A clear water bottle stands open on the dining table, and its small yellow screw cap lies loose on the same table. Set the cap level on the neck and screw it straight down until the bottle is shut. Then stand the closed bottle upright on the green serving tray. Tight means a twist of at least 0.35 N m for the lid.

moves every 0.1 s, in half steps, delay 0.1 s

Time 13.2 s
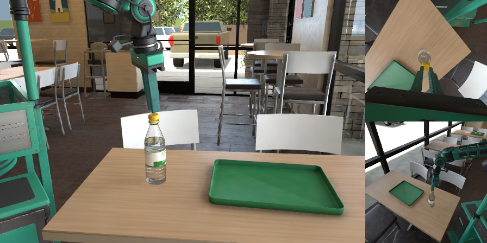C517 R478558465508598516445492583016e378455434

R499500502485396490500
R497500501486394493500
R497498501486394493500
R498500499485392495500
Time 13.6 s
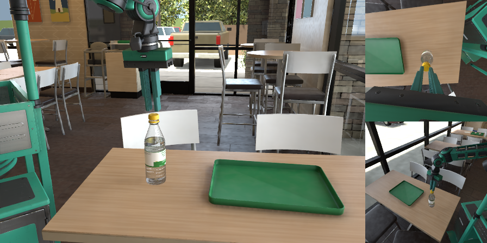C517 R478558465505599510403503523016e379457439

R497498501488394496500e527520531
R497500501489396499500
R497500501489398499500
R497500501491406500500
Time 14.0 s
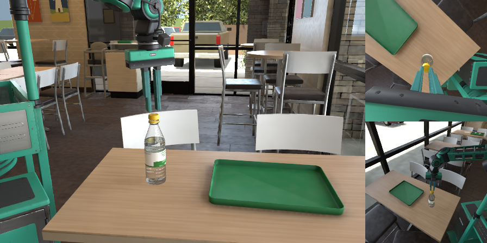C517 R478558465502600504414504449016e381459446

R497500501493422501500
R499500502495442502500
R498498504496460503500
R497502501499480502500
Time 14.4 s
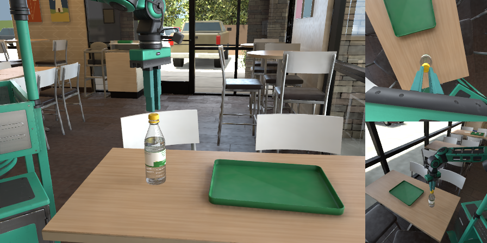C517 R478558465500600500450500413016e383462451

R497510501500492500500
R497516501
R499520502e519506494
R499516502e519504489
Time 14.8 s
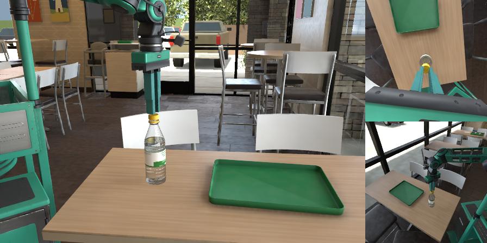C517 R478561465500600500456500410016e384463452

hold
hold
hold
R499508502500524500500
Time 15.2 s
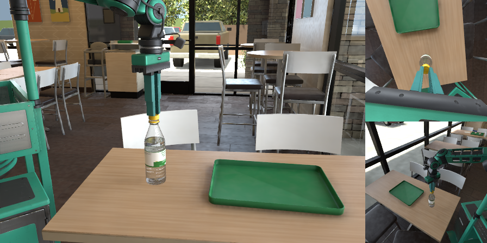C517 R478562465500600500456500410016e384462451

R499510502500550500500
R496512503500578500500
R496512503498600499500
R496512503498614499500
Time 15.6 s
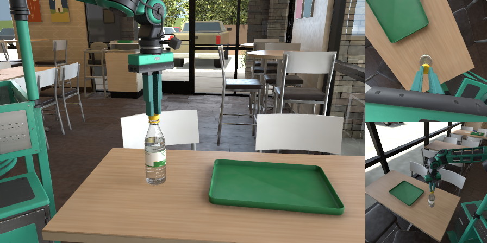C517 R478562465500600500425500434016e384461449

R498512504500616500500
R498512504500614500500
R498512504500614500500
R497512505500614500500
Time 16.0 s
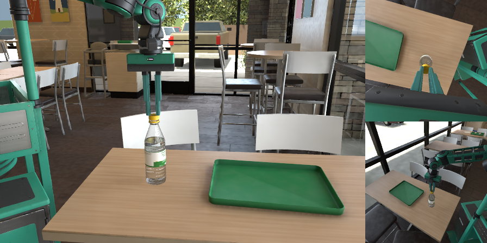C517 R478562465500600500400500510016e383459444

R498512504500614500500
R498512504500616500500
R500512504500616500500e521506484
R500512504500616500500
